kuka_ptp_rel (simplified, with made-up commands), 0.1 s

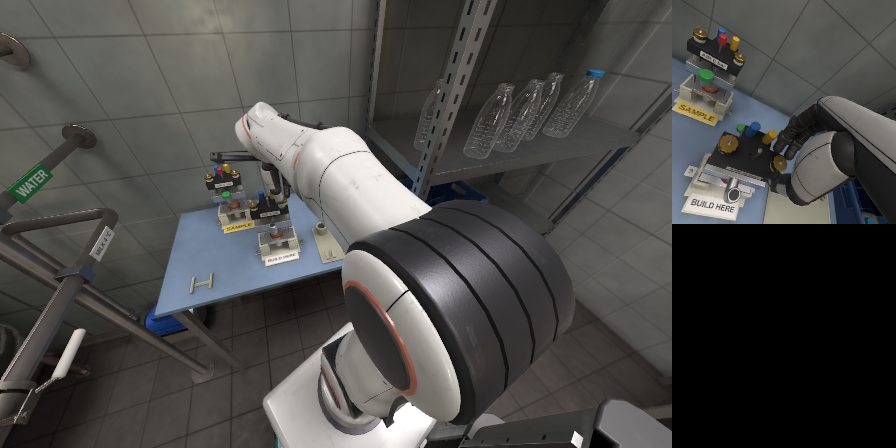R joints 11 -14 115 -34 53 20, 537 -129 1028, 0 0 -100, 82 -58 0, 30, tips 21 40 176, 34 92 178, 9 92 178, -14 57 94, -31 56 85. Torso joints 391. Base. Camera 3 103 1461, 54 -46 -70, -65 -76 0

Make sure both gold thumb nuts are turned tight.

GRIP(19.7)
SET_index({index_x -0.5, index_y -1.0, index_z 0.1})
